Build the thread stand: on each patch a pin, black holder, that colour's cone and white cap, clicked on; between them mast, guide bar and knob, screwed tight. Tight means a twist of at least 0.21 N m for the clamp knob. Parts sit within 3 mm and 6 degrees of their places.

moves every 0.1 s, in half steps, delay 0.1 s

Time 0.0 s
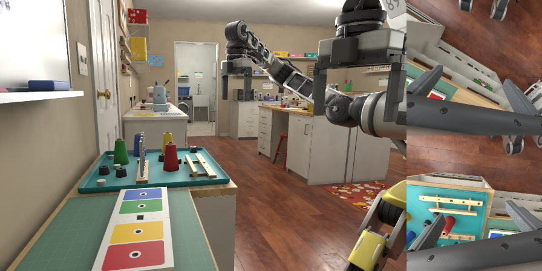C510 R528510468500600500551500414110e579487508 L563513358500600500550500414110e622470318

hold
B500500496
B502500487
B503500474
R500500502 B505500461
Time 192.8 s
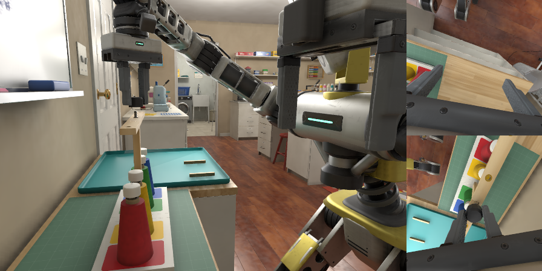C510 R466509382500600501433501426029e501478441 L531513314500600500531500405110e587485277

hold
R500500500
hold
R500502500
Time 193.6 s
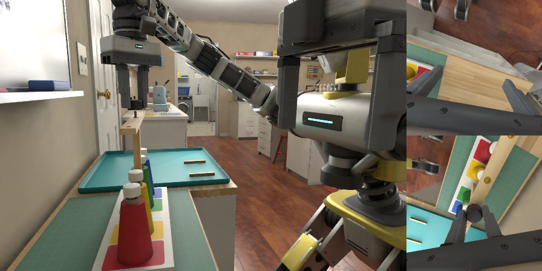C510 R465511382500600500433500426029e501479441 L531513314500600500531500405110e587485277

R500516500
R500520500502500500500
R498520500
hold
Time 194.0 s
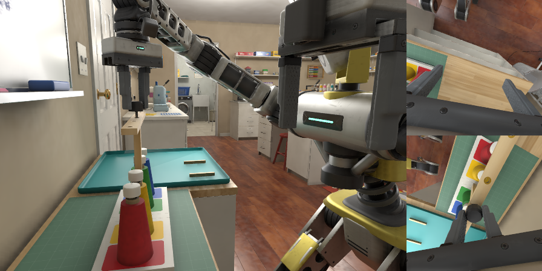C510 R466511382499600500433499426029e500479441 L531513314500600500531500405110e587485277

hold
R496512500
R496502500
R498494500
R500488500
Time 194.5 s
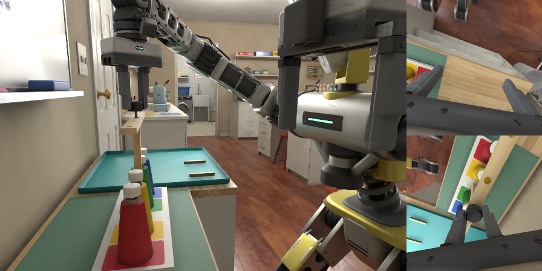C510 R466511382500600500433500426029e500479441 L531513314500600500531500405110e587485277

R500488500
hold
hold
R500504500
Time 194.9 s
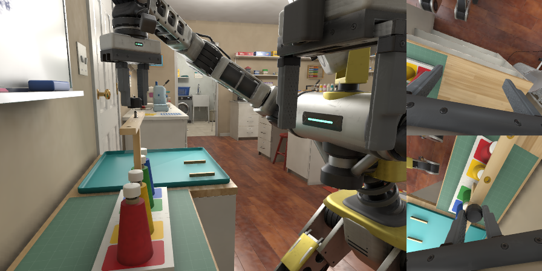C510 R466509382500600500433500426029e501479440 L531513314500600500531500405110e587485277

R500508500
R500510500
R500512500
R500516500
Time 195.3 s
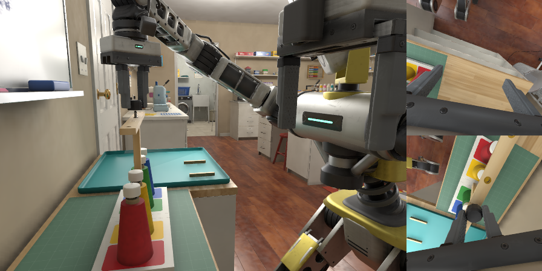C510 R466511382500600500433500426029e501479440 L531513314500600500531500405110e587485277

R500516500
R500510500
hold
hold
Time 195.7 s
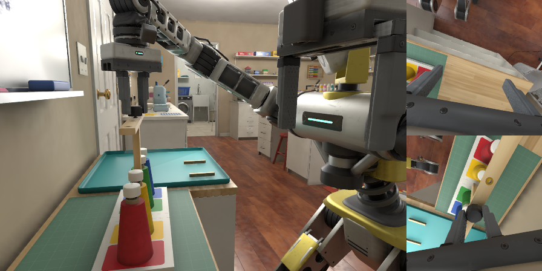C510 R466514382500600500433500426029e500480442 L531513314500600500531500405110e587485277

hold
hold
hold
R500502502
hold
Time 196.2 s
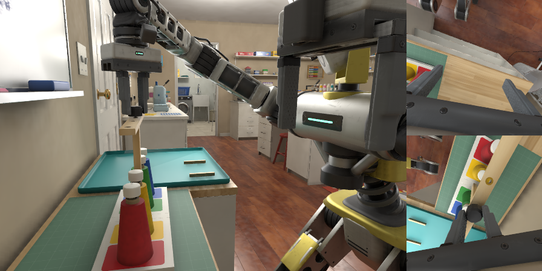C510 R466514382500600500433500426029e500480442 L531513314500600500531500405110e587485277

hold
hold
R500500498500536500500
R500500498500572500500
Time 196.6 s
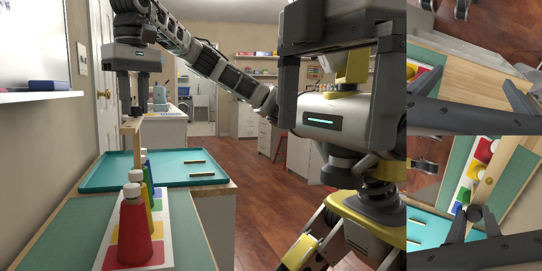C510 R466514382500600500431500428029e500480442 L531513314500600500531500405110e587485277

R500500498500592500500e508486498
R500500500500600500500
R500500500500606500500
R500500500500606500500
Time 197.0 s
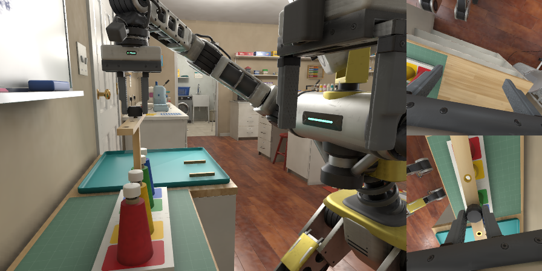C510 R466514382500600500401500490029e501478442 L531513314500600500531500405110e587485277

R500500500500606500500
R500500500500606502500e512484499
R500500500500606502500
R500500498500606502500
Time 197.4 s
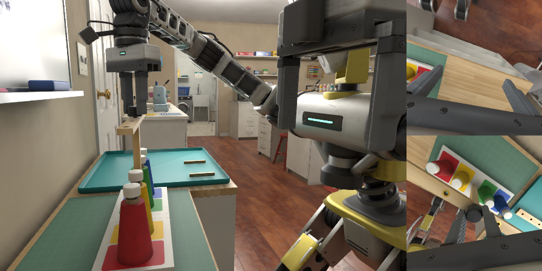C510 R466514382500600500423500564029e503476441 L531513314500600500531500405110e587485277

R498500500500606502500
R498500500498606502500
R498500500498606502500e512482497
R500500500500606500500
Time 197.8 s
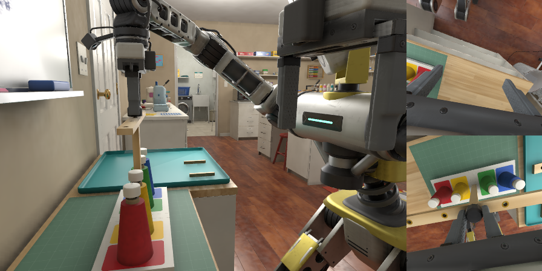C510 R466514382500600500492500600029e505473441 L531513314500600500531500405110e587485277

R500498500500606500500
R500498500500606500500
R500498500498606500500
R500498500498606502500
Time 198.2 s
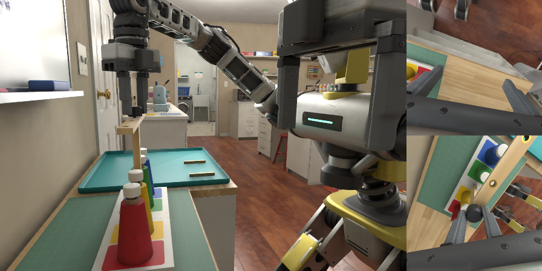C510 R466514382500600500566500575029e507470440 L531513314500600500531500405110e587485277

R500500498500606500500
R498500498500606500500
R500498498498598502500
R500498500498584502500
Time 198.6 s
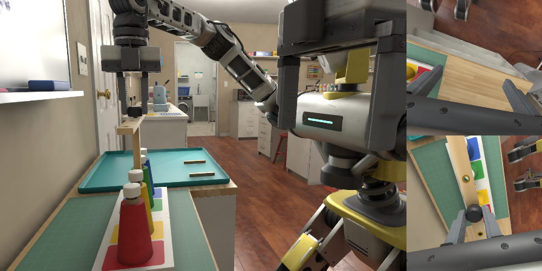C510 R466514382500600501600500507029e510468438 L531513314500600500531500405110e587485277

R500498500500550502500
R498498500500518500500
hold
hold
